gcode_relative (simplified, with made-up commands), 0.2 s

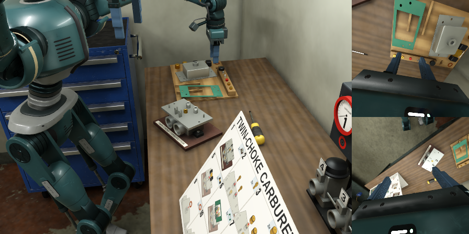R 390 -148 411, 0 0 -100, 0 100 0, 110. L 526 304 146, -1 1 -100, -35 93 2, 47. Base. Camera 738 -925 674, -25 80 -54, 96 26 -5

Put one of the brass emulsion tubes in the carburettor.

T2 G91 G1 X33.3 Y-13.5 Z-26.1 A0.0 B0.0 C0.0 S25.7
